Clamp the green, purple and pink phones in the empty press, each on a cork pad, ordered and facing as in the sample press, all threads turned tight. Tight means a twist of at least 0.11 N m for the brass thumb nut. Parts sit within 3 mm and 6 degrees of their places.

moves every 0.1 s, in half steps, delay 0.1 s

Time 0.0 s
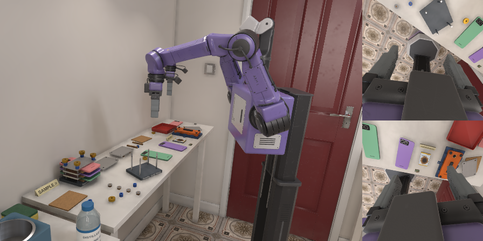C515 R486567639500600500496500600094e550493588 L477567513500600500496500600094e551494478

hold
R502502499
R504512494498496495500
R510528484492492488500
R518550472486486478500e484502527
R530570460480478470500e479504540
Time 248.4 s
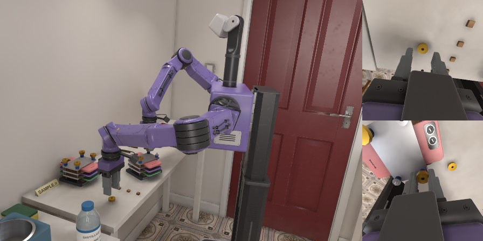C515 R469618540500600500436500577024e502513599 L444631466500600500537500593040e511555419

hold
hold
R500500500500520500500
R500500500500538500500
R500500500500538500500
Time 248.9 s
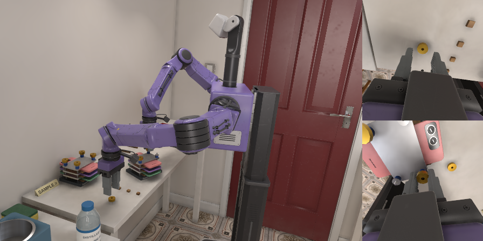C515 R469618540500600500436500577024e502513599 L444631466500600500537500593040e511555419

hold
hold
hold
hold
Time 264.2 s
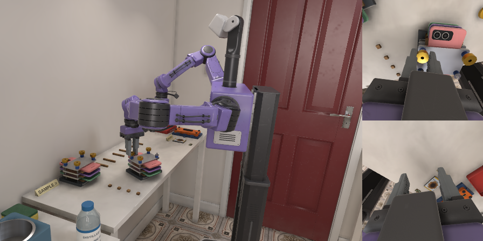C515 R477602615500600500450500586060e539507655 L452617523500600500582500557024e482549445

L500500500500644500500
L500500500500644500500e501532494
L500500500500646500500
L500500500500646500500e502534499
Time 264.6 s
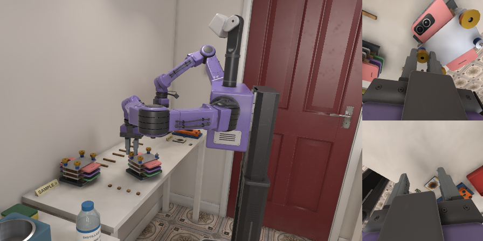C515 R477602615500600500450500586060e539507655 L452617523500600500597500477024e482554445

L500500500500646500500
L500500500500646500500e502532499
L500500500500646500500
L502500499500644500500e503532498
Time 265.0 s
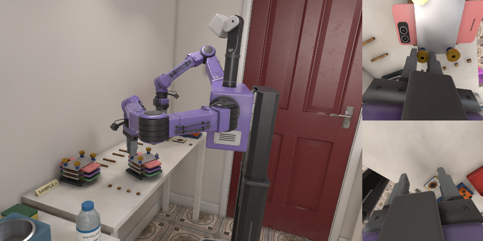C515 R477602615500600500450500586060e539507655 L452617523500600500547500412024e482559444

L502500499500644500500
L502500499500646500500e502534503
L502500499500646500500
L502500499500646500500e504534502
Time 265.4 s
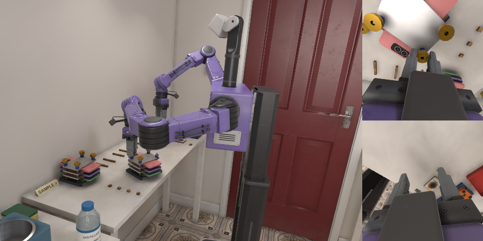C515 R477602615500600500450500586060e539507655 L452617523500600500475500403024e483564445

L502500499500644500500
L502500499500644500500e503534505
L502500499500638500500
L502500499500600500500
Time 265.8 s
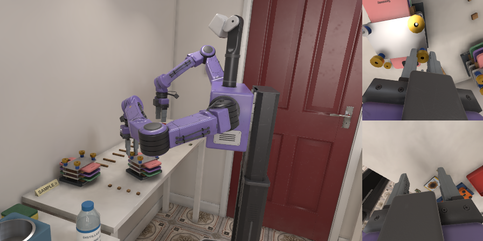C515 R477602615500600500450500586060e539507655 L452617523500600500411500454024e483570445

hold
hold
hold
hold
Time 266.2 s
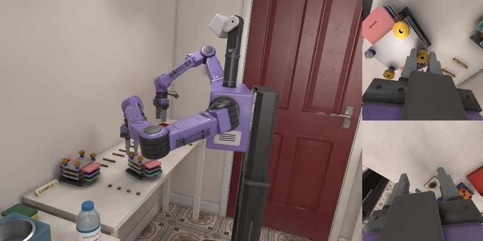C515 R477602615500600500450500586060e539507655 L452617523500600500400500497024e483572446

hold
L502500499500452500510e501496497
L502500499500406500500
L500500500500370500500
L498498501500358500500e497468495
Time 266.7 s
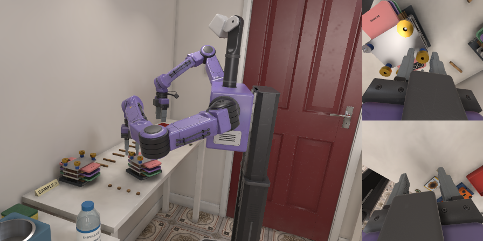C515 R477602615500600500450500586060e539507655 L452617523500600500403500475034e483571445

L498500501500356500500
L500500500500356500500e498474497
L502500499500354500500
L502498499500354500500e499474496
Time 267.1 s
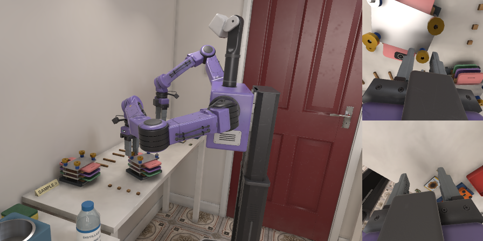C515 R477602615500600500450500586060e539507655 L452617523500600500453500412034e483566445

L500498500500354500500
L500500500500356500500e499472498
L500500500500356500500
L500500500500356500500e498474501
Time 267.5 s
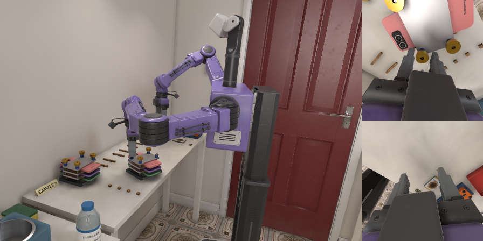C515 R477602615500600500450500586060e539507655 L452617523500600500535500406034e482561444

L500500500500354500500
L500500500500354500500e500472500
L500498500500354500500
L500498500500356500500e499472503
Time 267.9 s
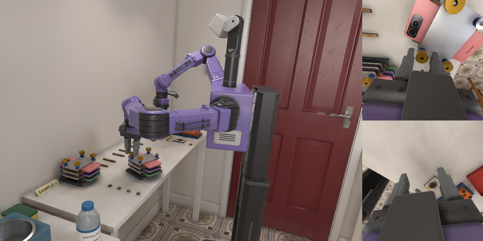C515 R477602615500600500450500586060e539507655 L452617523500600500593500464034e482556445

L500498500500356500500
L500500500500356500500e499474506
L500500500500354500500
L500500500500354500500e501470504
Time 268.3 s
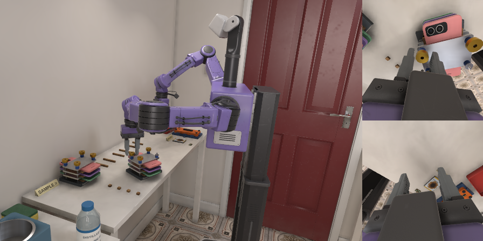C515 R477602615500600500450500586060e539507655 L452617523500600500589500546034e482551445

L500500500500354500500
L500500500500356500500e502470506
L500500500500356500500
L500498500500356500500e503470505
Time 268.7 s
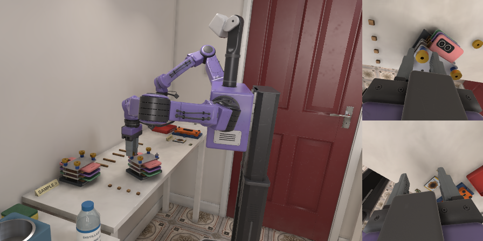C515 R477602615500600500450500586060e539507655 L452617523500600500524500597034e482545447

L500498500501356502500
L500498500501362502500e505468507
L502500499500402500500
L500500500500446500500
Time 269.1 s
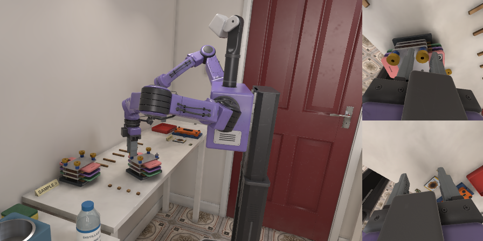C515 R477602615500600500450500586060e539507655 L452617523500600500445500583034e483539448

hold
L500500500
hold
hold
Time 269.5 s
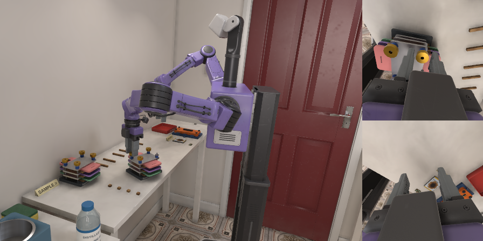C515 R477602615500600500450500586060e539507655 L452617523500600500427500568034e483538449

L500500500502548499486
L500500500502596499500e499524488
L500500500500630500500e496536491
L500500500500642500500
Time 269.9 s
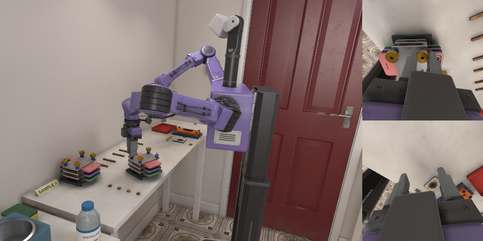C515 R477602615500600500450500586060e539507655 L452617523500600500452500588024e483539448

L500500500500644500500e498538489
L500500500500646500500
L500500500500646500500e499536491
L500500500500646500500
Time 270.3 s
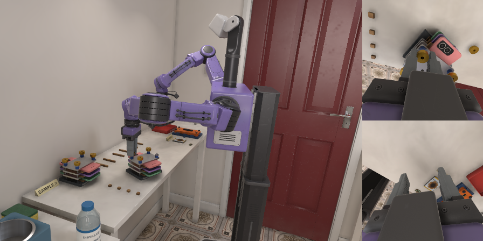C515 R477602615500600500450500586060e539507655 L452617523500600500533500594024e482545446

L500500500500644500500e500536490
L500500500500644500500
L500500500500644500500e499536496
L501500502500646500500
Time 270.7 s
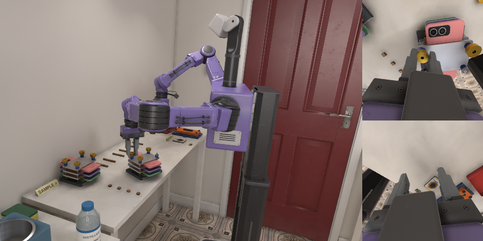C515 R477602615500600500450500586060e539507655 L452617523500600500592500538024e482551445

L501500502500646500500e501532494
L501500502500646500500
L501500502500646500500e502530499
L501500502500646500500
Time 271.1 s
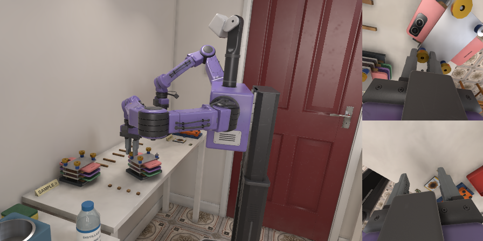C515 R477602615500600500450500586060e539507655 L452617523500600500590500456024e482556445

L501500502500644500500e502534499
L501500502500644500500
L501500502500646500500e503534498
L503500501500646500500
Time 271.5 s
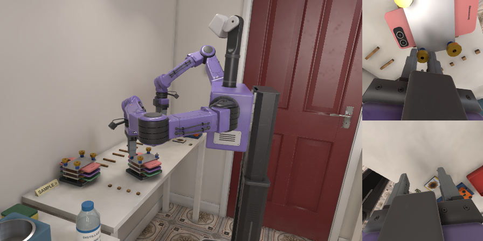C515 R477602615500600500450500586060e539507655 L452617523500600500527500404024e482561445

L502500499500646500500e504534499
L502500499500646500500
L502500499500646500500e504534502
L502500499500646500500
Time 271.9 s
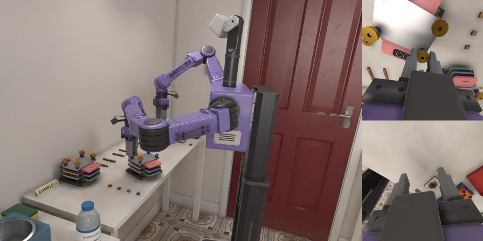C515 R477602615500600500450500586060e539507655 L452617523500600500454500411024e483566445

L502500499500644500500e503532505
L502500499500638500500
L502500499500598500500
L500500500500554500500
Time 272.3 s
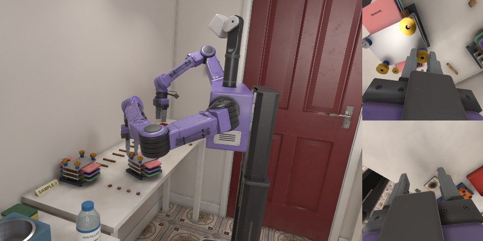C515 R477602615500600500450500586060e539507655 L452617523500600500401500483024e483571445

hold
hold
hold
hold
L502500499500452500510e500498500
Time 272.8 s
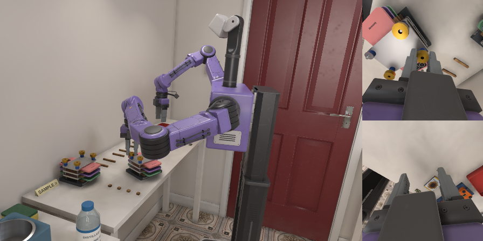C515 R477602615500600500450500586060e539507655 L452617523500600500400500498024e484572445

L502500499500406500500
L502500499500370500500
L500498500500358500500e497470495
L500500500500356500500
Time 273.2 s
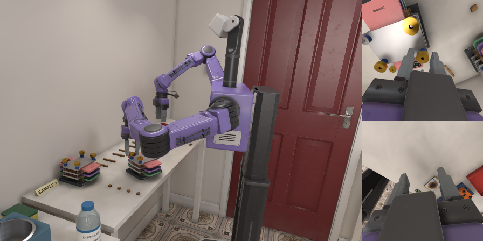C515 R477602615500600500450500586060e539507655 L452618523500600500409500458034e483570445

L500500500500356500500e498474497
L500500500500356500500
L500498500500354500500e497474499
L500498500500354500500
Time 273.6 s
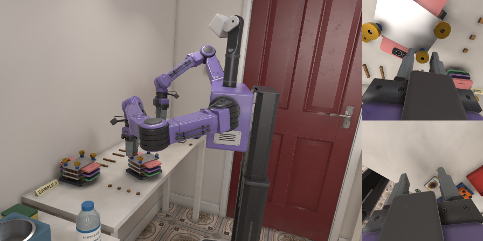C515 R477602615500600500450500586060e539507655 L452618523500600500471500404034e483565445

L500500500500354500500
L500500500500356500500e499472498
L499500498500356500500
L500500500502356499500e499476498
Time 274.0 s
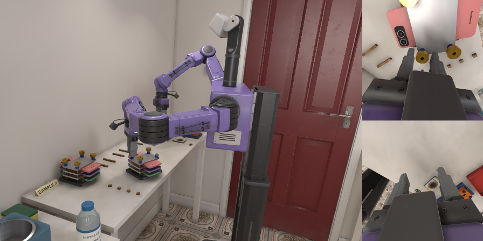C515 R477602615500600500450500586060e539507655 L452618523500600500543500410034e482560445

L500500500502354499500
L500500500500354500500e500470500
L500498500500354500500
L500498500500356500500e499472506
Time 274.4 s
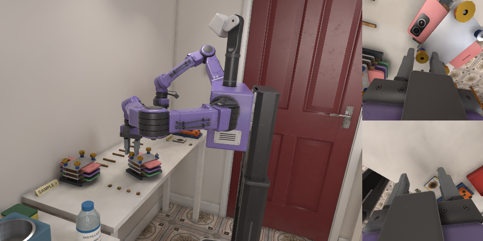C515 R477602615500600500450500586060e539506655 L452618523500600500599500483034e482555445

L500498500500356500500
L500500500500356500500e501470504
L500500500500354500500
L500500500502354499500e500474507
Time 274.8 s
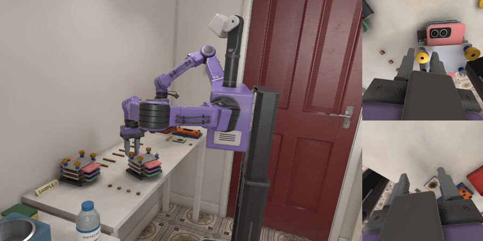C515 R477602615500600500450500586060e539507655 L452617523499600500578500562034e482549445

L500500500502354499500
L500500500502356499500e502472506
L500498500500356500500
L500498500500356500500e502466511
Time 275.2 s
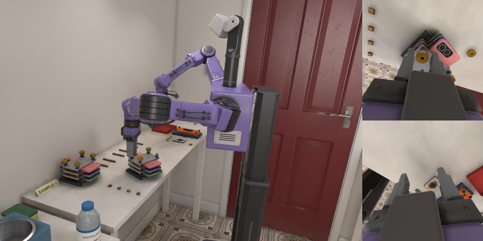C515 R477602615500600500450500586060e539507655 L452618523500600500505500600034e482544447

L502500499500362500500
L502500499500402500500
L500500500500446500500
hold
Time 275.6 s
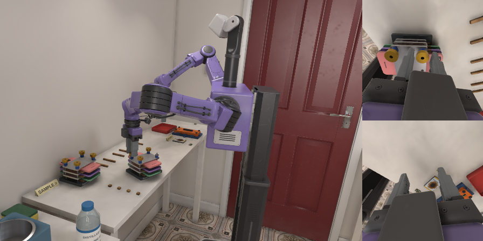C515 R477602615500600500450500586060e539507655 L452618523500600500434500575034e483538448

hold
hold
hold
L502500499500548500486e499520491
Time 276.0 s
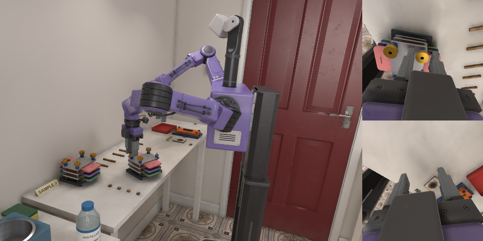C515 R477602615500600500450500586060e539507655 L452618523500600500427500569034e483537449

L502500499500594500500
L502500499500630500500e497540488
L500500500500642500500
L500500500500644500500e498538489
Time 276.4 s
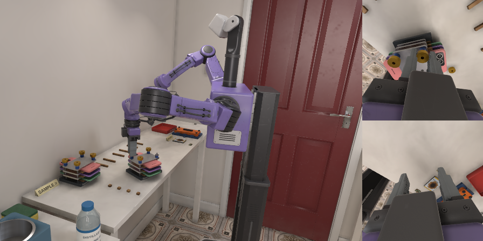C515 R477602615500600500450500586060e539507655 L452617523500600500462500592024e483541447

L500500500500644500495
L500500500500644500500e499536491
L500500500500644500500
L500500500500644500500e500534493
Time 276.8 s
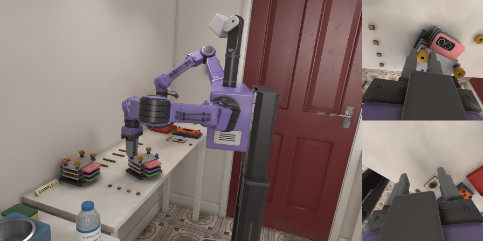C515 R477602615500600500450500586060e539507655 L452618523500600500552500585024e482547446

L500500500500646500500
L500500500500646500500e499534498
L501500502500646500500
L501500502500644500500e499536496
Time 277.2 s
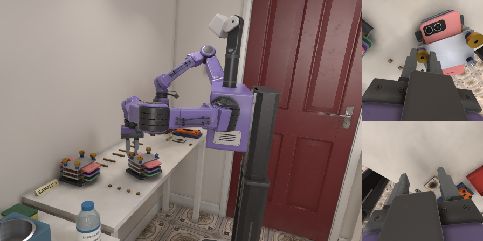C515 R477602615500600500450500586060e539507655 L452618523500600500599500517024e482552445

L501500502500644500500
L500500500500644500500e502534496
L500500500500644500500
L500500500500644500500e502530499
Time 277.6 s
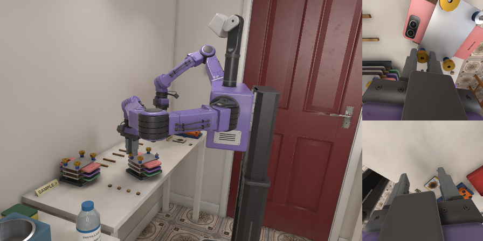C515 R477602615500600500450500586060e539507655 L452618523500600500579500438024e482557445

L500500500500646500500
L500500500500646500500e503532498
L500500500500646500500
L500500500500644500500e502534503
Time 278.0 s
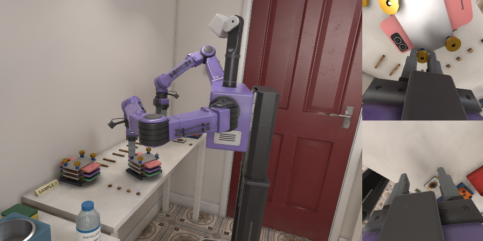C515 R477602615500600500450500586060e539507655 L452618523500600500506500400024e482562445

L500500500500644500500
L500500500500644500500e504534502
L500500500502644499500
L500500500502644499500e505536504
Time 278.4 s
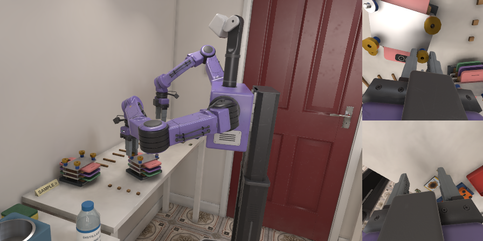C515 R477602615500600500450500586060e539507655 L452618523500600500437500422024e483567445

L500500500502638499500
L500500500500598500500
L500500500500554500500
hold
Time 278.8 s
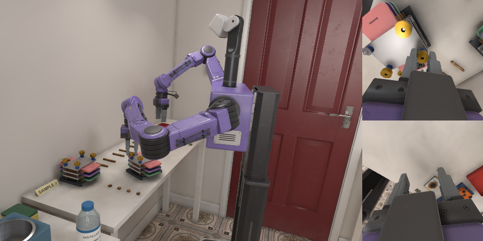C515 R477602615500600500450500586060e539507655 L452618523500600500401500488024e484572445

hold
hold
hold
L500500500500452500510
L500500500500406500500e498482497
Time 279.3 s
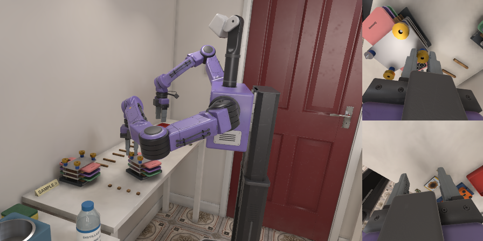C515 R477602615500600500450500586060e539507655 L452618523500600500400500497024e484573446

L500500500500370500500
L500500500500360500500e496474498
L500500500500356500500
L502500499500356500500e498472497
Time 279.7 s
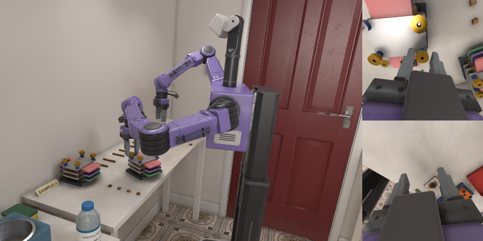C515 R477602615500600500450500586060e539507655 L452618523500600500415500448034e483569445

L500498500500354500500
L500498500500354500500e497472499
L500500500500354500500
L500500500500356500500e499474498
